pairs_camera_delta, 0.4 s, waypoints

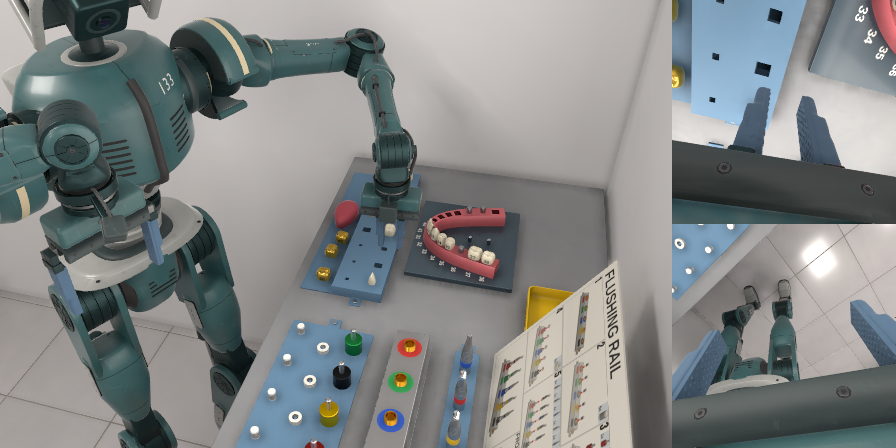R -279 69 822, 3 79 62, -67 47 -58, 110. L 109 33 1294, 3 79 61, 97 12 -20, 25. Base. Camera 923, -3 -79 -62

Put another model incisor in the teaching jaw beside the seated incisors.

R: position x=+0 y=+0 z=+0 | L: position x=-39 y=+48 z=-20 rotation rx=+0.0 ry=+1.8 rz=+1.6
